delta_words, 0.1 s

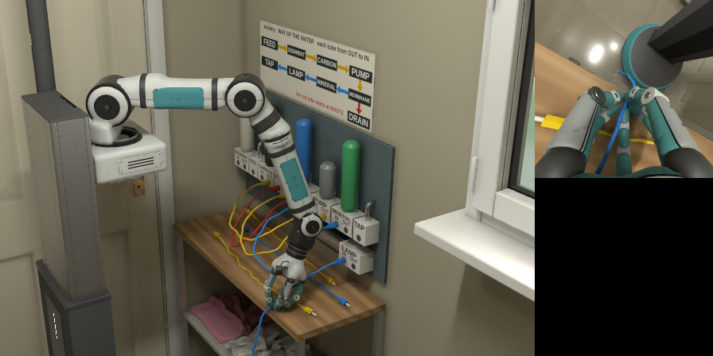R 19 1137 1833, -36 91 -20, -21 13 97, 15, tips 0 -15 147, 15 -5 147, 9 13 147, -9 13 146, -15 -5 146. Base. Camera 1956, 0 38 93, 100 1 0

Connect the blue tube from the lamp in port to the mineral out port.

R left 5 down 1 near 3 tipnear 1 tipleft 1 close 11t500505498i493502497m496494497r504495497l506502497 B500500500
